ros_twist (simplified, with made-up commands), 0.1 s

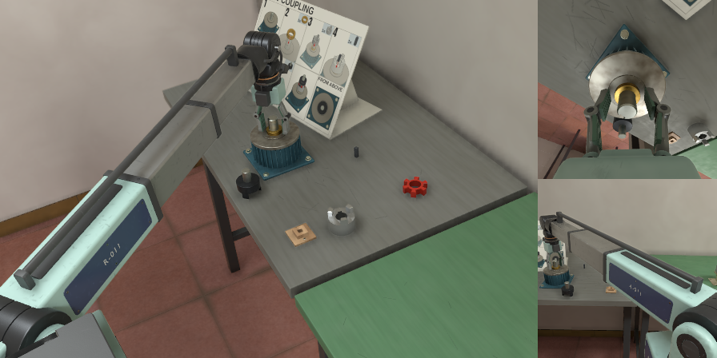R 495 -715 100, 0 0 -100, -81 -59 0, 54. Base. Camera -673 -97 975, 70 -35 -62, -53 -84 -13

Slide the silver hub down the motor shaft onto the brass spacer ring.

twist: {linear: {x: 0.000, y: 0.000, z: 0.058}, angular: {x: 0.00, y: 0.00, z: 0.00}}
gripper: {position: 0.054}
cmd_vel: {linear: {x: 0.000, y: 0.000}, angular: {z: 0.00}}
